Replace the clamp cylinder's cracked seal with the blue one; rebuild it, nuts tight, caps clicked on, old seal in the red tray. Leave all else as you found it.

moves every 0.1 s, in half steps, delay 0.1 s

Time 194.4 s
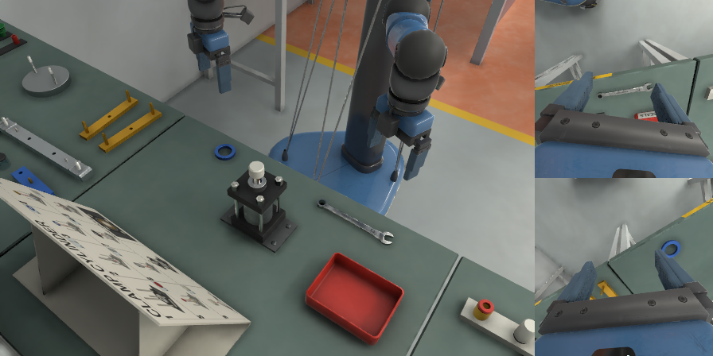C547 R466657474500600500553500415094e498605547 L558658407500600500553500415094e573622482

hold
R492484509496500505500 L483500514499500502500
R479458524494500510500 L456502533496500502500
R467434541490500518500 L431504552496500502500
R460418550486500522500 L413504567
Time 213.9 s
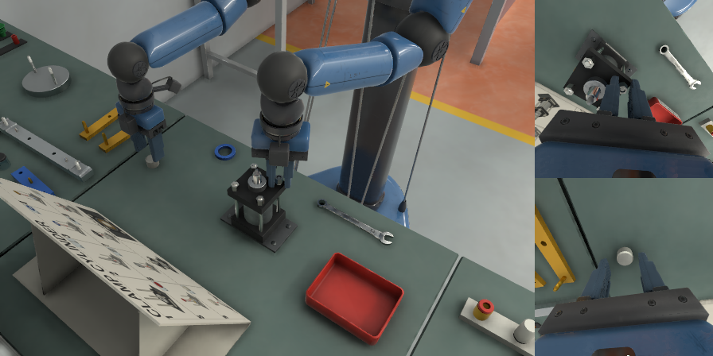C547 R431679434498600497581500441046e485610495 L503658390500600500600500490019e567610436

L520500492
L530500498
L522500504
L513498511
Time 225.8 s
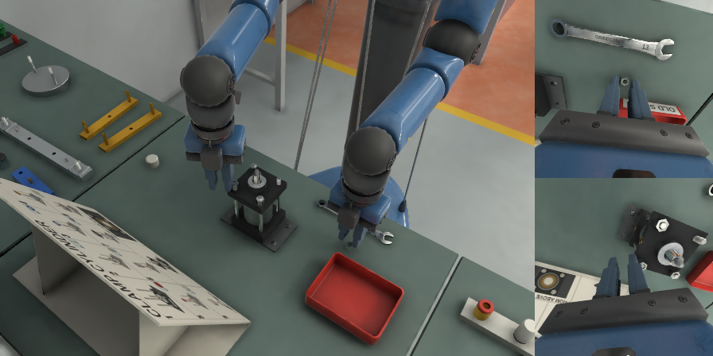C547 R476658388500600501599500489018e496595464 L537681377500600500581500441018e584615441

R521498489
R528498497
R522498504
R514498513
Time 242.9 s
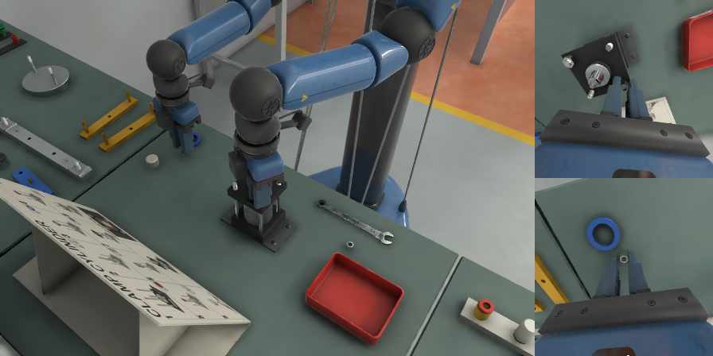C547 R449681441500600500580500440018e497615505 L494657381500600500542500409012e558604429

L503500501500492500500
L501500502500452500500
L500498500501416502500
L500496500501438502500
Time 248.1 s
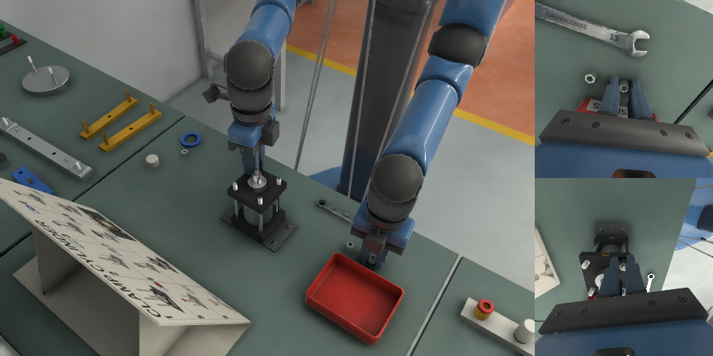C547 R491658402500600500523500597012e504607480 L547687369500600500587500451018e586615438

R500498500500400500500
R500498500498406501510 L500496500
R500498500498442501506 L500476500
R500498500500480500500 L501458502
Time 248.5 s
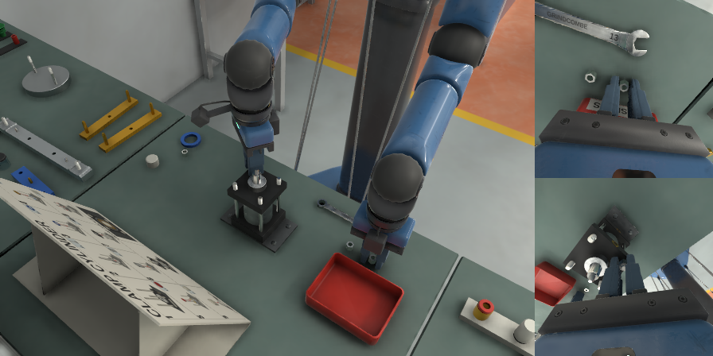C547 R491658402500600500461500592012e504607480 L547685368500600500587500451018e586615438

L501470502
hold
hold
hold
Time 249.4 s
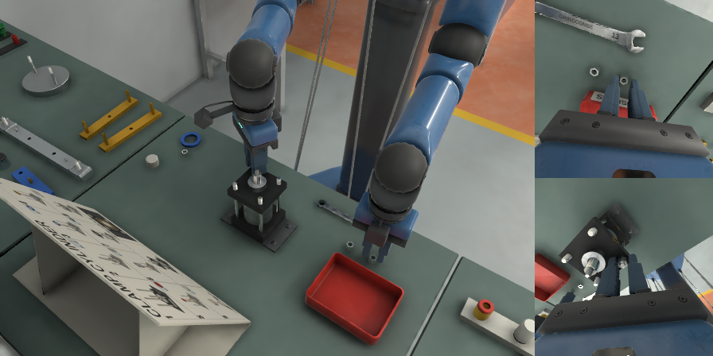C547 R494658403500600499459501591019e505609482 L547681369500600500587500451018e586615438

R507500514
R498500521
R491500530
R483500524
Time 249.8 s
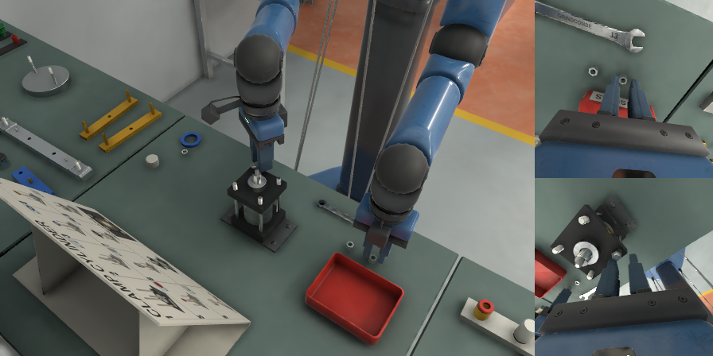C547 R494658407500600499459501591018e505610486 L548681368500600500587500451018e586615438

R482500509
R461500491
R444500475
R457502473
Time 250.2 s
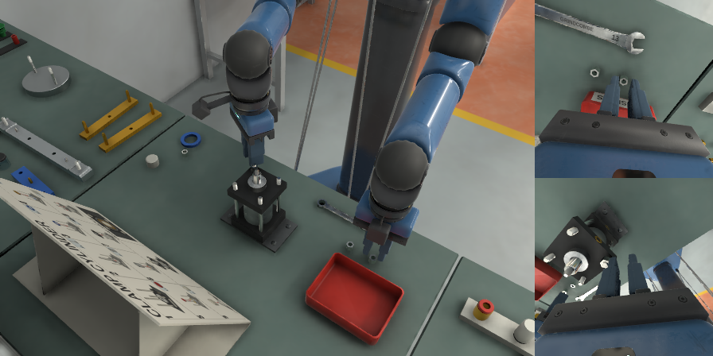C547 R487658407501600500459500591017e503609484 L548681369500600500587500451018e586615438

R483502480
R501500477
R511498474
R514498484
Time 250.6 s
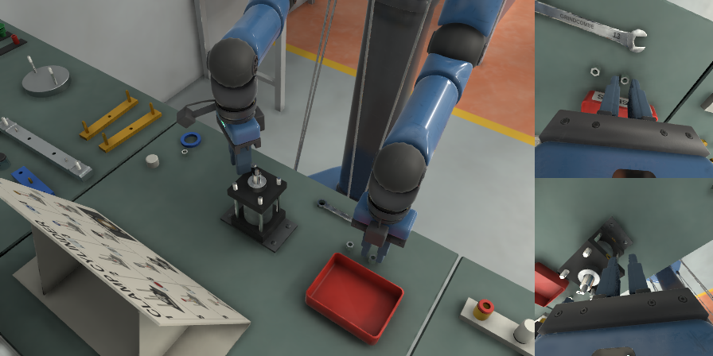C547 R485658402500600500459500591018e502607480 L547681369500600500587500451018e586615438

R518498495
R538500512
R556500525
R543500527
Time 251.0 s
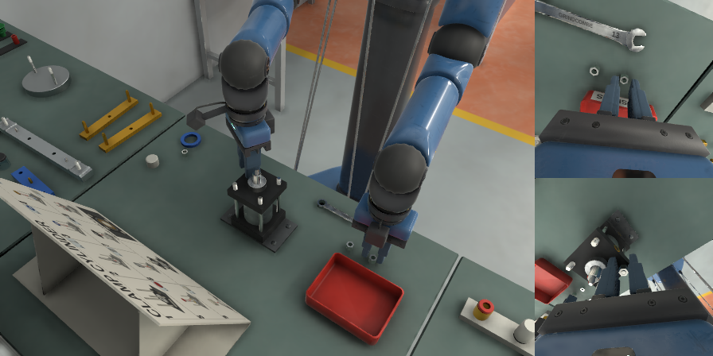C547 R492658403500600499459501591019e504608482 L547681368500600500587500451018e586615438

R517500520
R498500521
R489500526
R485500519
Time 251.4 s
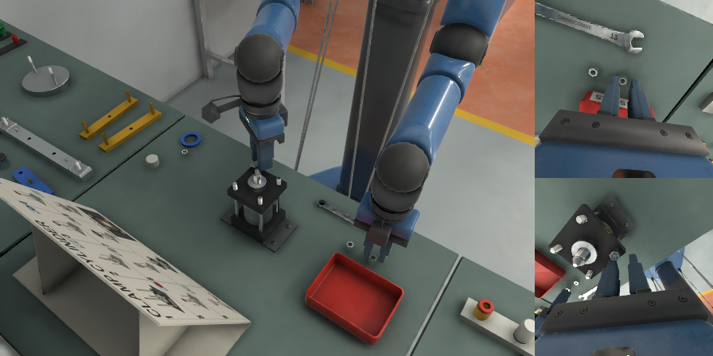C547 R494658407500600500459500591018e505610486 L548681369500600500587500451018e586615438

R483500506
R464500492
R445500477
R457502473
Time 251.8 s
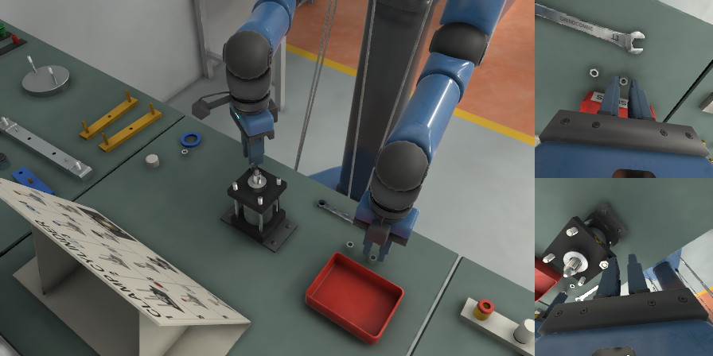C547 R488658407501600500459500591017e503609484 L548681369500600500587500451018e586615438

R482502478
R501502475
R511502474
R515502481
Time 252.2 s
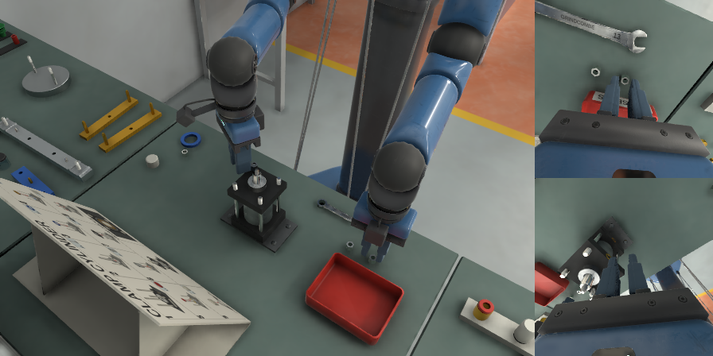C547 R485658402500600500459500591018e502607480 L547681369500600500587500451018e586615438

R517498494
R538498512
R554500526
R541500526
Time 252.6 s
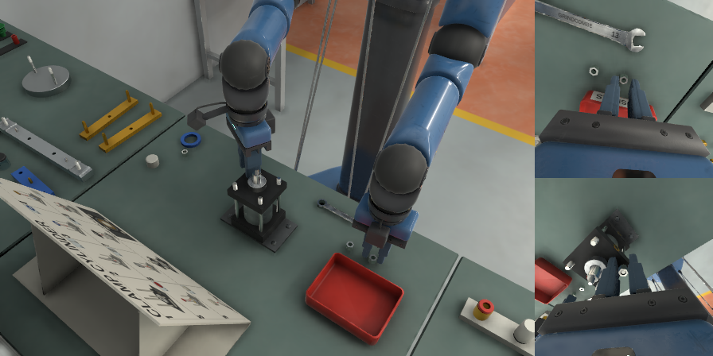C547 R492658403500600500459500591019e504608482 L547681368500600500587500451018e586615438

R517500520
R499500521
R488500524
R486500516
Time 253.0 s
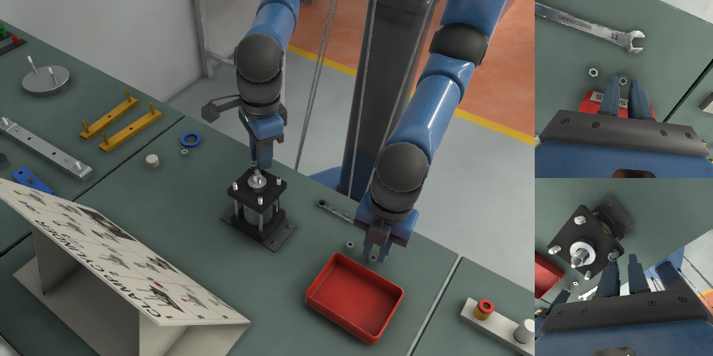C547 R494658408500600500459500591018e505610486 L548681369500600500587500451018e586615438

R485500506
R467500488
R449500475
R463500476
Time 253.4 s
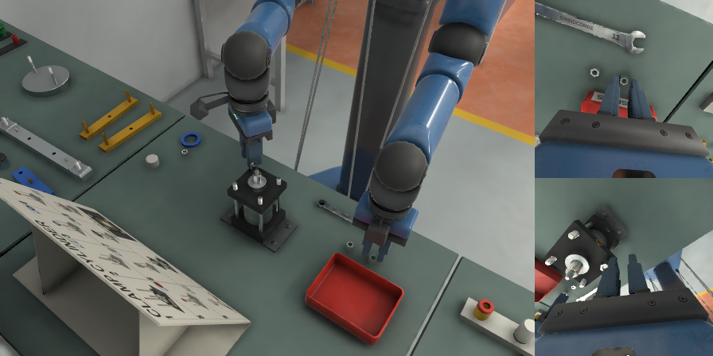C547 R487658407500600500459500591018e503609484 L547681369500600500587500451018e586615438

R486500482
R503500480
R513500477
R514498484
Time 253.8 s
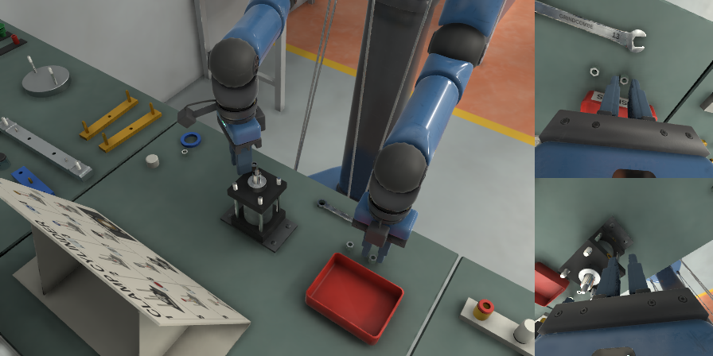C547 R486658402500600500459500591018e502607480 L547681369500600500587500451018e586615438

R515498494
R524500503
R530500507
R520498503
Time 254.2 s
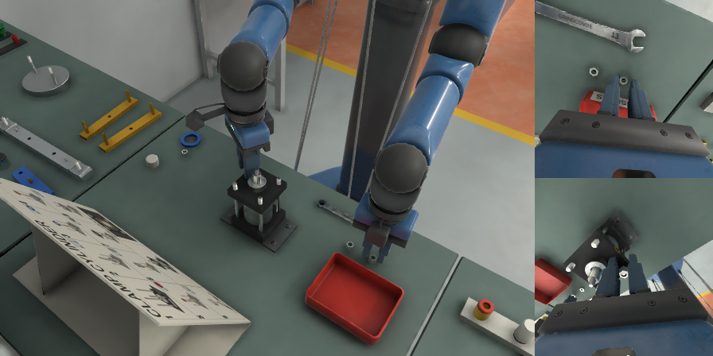C547 R491658401500600500459500591018e504607480 L548681369500600500587500451018e586615438

hold
R500500500
hold
hold
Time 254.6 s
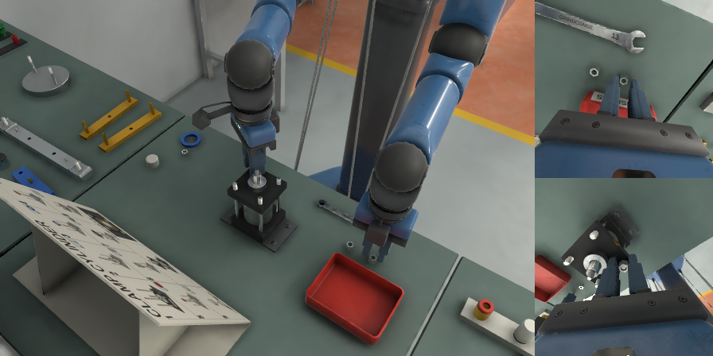C547 R491658402500600500459500591018e504607480 L547681369500600500587500451018e586615438

R500494500500494500500
R500490500500488500482
R500492500
hold
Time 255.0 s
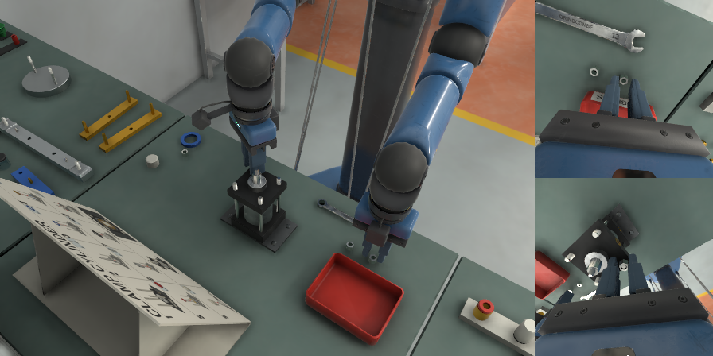C547 R491657402500600500454500589018e504607480 L547681369500600500587500451018e586615438

hold
hold
hold
hold
hold
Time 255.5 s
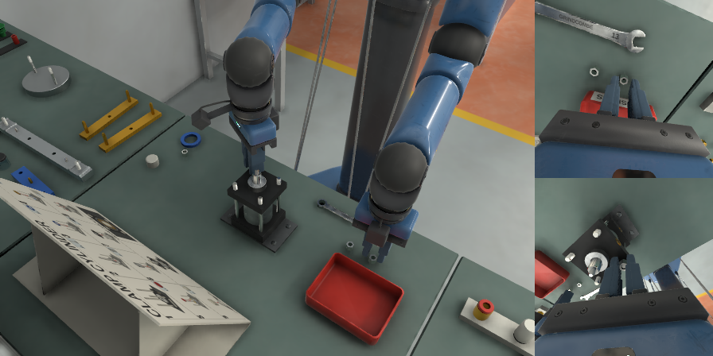C547 R491657402500600500455500589012e504607480 L547681369500600500587500451018e586615438

R500500500500492500500
R500500500500458500500
R500500500500422500500
R500498500500408500500
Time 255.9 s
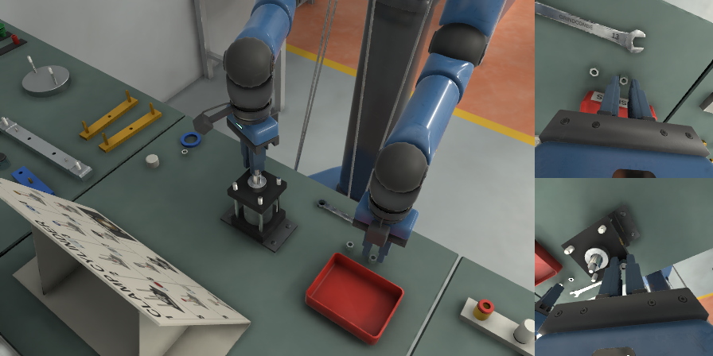C547 R491657401500600500429500570012e504607480 L547681369500600500587500451018e586615438

R501498502500412500500
R501496502498446501500
R500494500500482500500
R500494500
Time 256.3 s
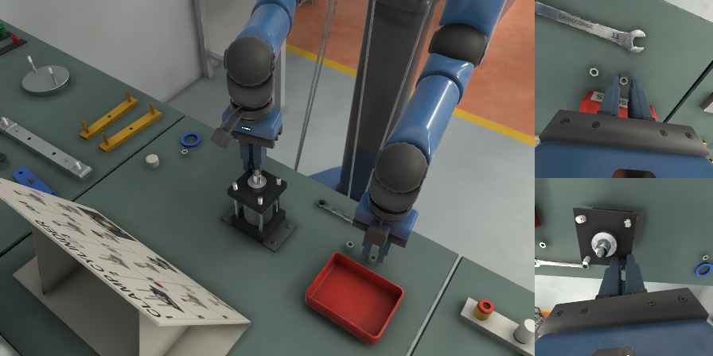C547 R491656402500600500406500535012e504607480 L547681369500600500587500451018e586615438

hold
hold
R498488501500502500500 L481474507500502500540
R496476502498506501500 L459448517498502501540
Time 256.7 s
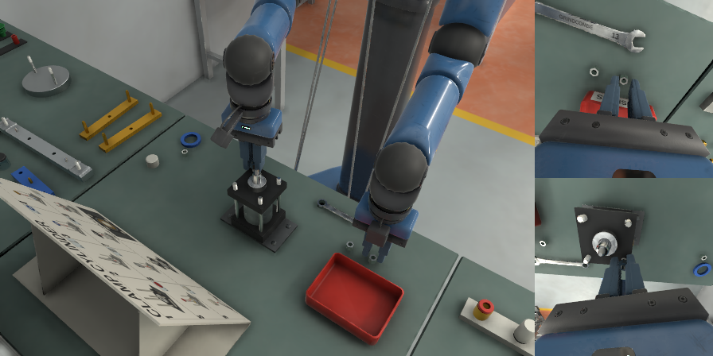C547 R491655402500600500406500535012e504607480 L546679369500600500587500451018e586615438

R486460503498522501500 L445430524498504501540
R472446508500542500500 L436418529500504500540
R455436510496566500500 L430410530500504500540
R438436512491586500500 L428410530499506503540
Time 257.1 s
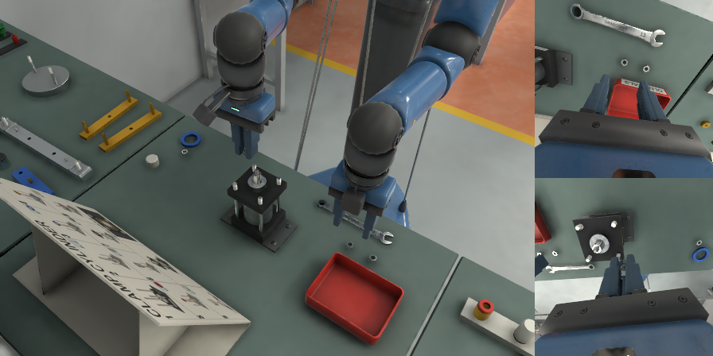C547 R485643403499600498422501563012e501607479 L532661375499600499586500448058e581614438

R424450514490596498500 L428410530497506504536
R412468516490600498500 L428412530496506505500
R402484519495604496500 L424426532495506507500
R397496519501604493500 L420448532493506508500
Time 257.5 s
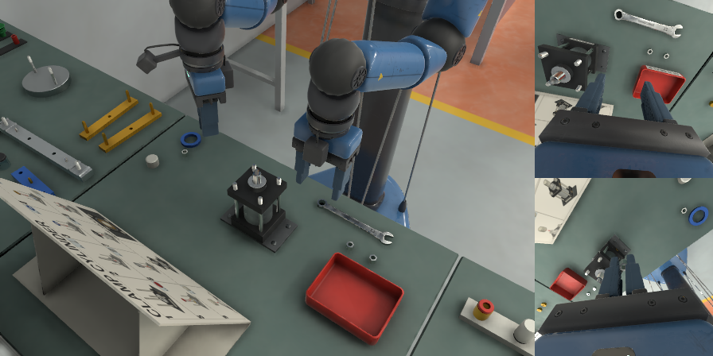C547 R466635406498600492488507599012e494606480 L516643382495600495583501444068e573612436

R401508517508602494500 L415478535498504501500
R409520515512602492500 L413504536506504495500
R428542513508604494500 L422516531506504495500
R446566510502604499500 L437520526504504495500
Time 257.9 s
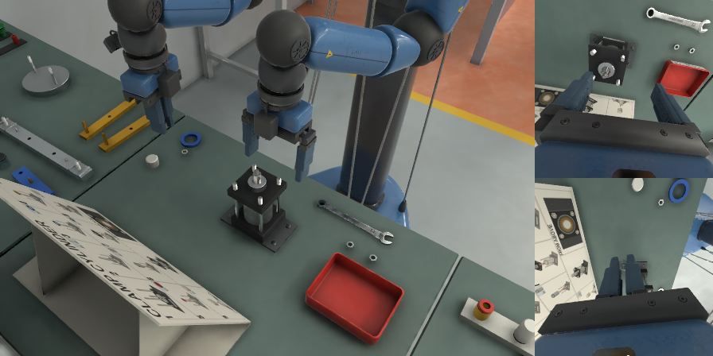C547 R446641410501600500563500577012e484601477 L497642390497600496581500442094e562607435

R462586509501602502500 L467514515502502499500
R472596508500602500500 L492502506
R479600504498602501500
R479602502499602503500
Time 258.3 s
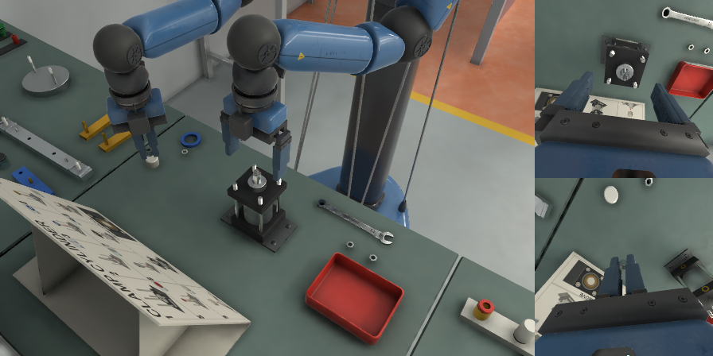C547 R438662411501600500600499509012e482601478 L493643392498600497581500441094e559606435

R479598502499594503500
R479590504498582501500
R485572501498560501500
R492554502498536501500
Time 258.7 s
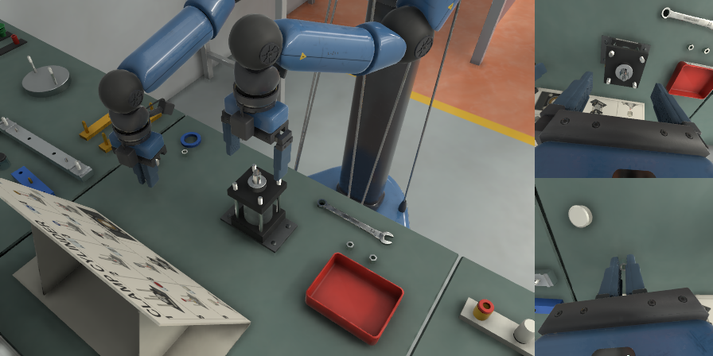C547 R434681412500600500586500449012e477596474 L493643392498600497581500441094e559606435

R498534501498518501500
R502520499
hold
R502502499
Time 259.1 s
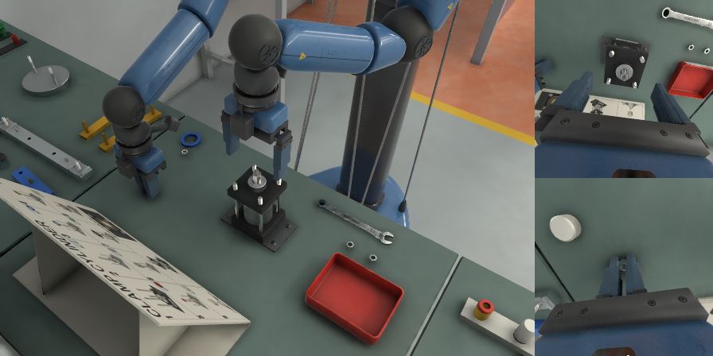C547 R434687412500600499582500442012e475594472 L493643392498600497581500441094e559606435

hold
R501500502 L500500500
hold
hold
R500500500502500499510 L500526500
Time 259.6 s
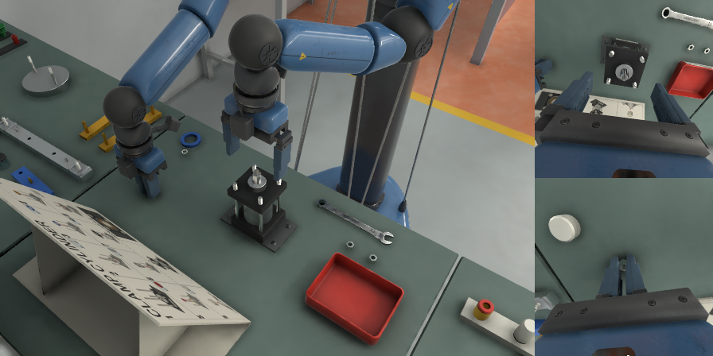C547 R434687412500600499582500443012e475594472 L493643392498600497581500441094e559606435

R500500500500500500506 L500556500
L500568500
L500566500
L500552500
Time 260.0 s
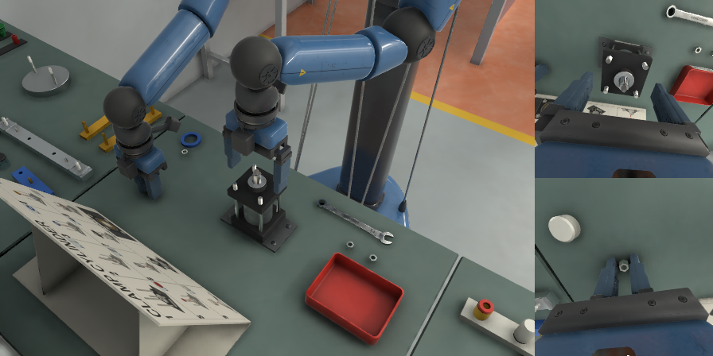C547 R434687412500600499582500443018e475594472 L493655391498600497581500441094e561607436

L501534502
L501514502
hold
hold
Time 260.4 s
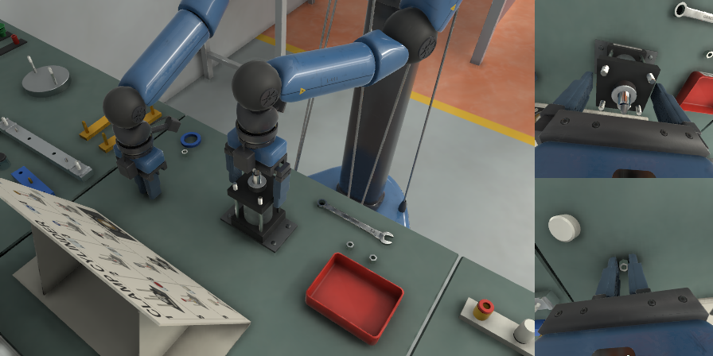C547 R434687412500600499582500443018e475594472 L493662392498600497581500441094e561608436

L500500500500500500460
L500500500500500500460
L500498500500500500460
L502498499500500500460
L500500500500500500460
